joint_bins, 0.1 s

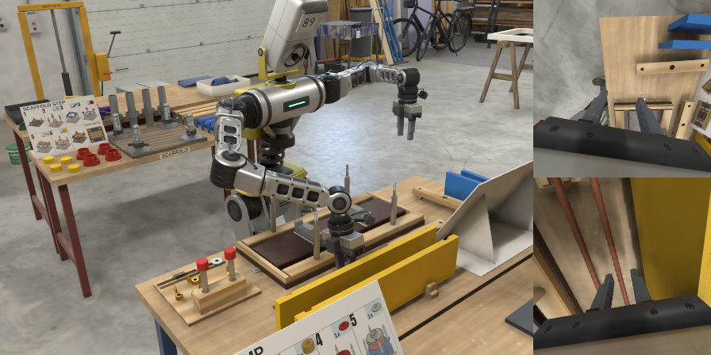R joints 75 44 -95 86 -108 68 -36, 520 -240 857, 17 -2 -98, 98 -12 18, 30. L joints 91 103 -82 130 -85 96 96, 267 400 1030, 0 -1 -100, 93 -37 0, 50. Torso joints 450. Base. Camera 1208 -1106 1604, -69 61 -39, 67 74 -5

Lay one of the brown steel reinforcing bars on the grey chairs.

124 127 128 125 127 125 129 69 128 128 128 128 128 128 128 116 128 128 128 128
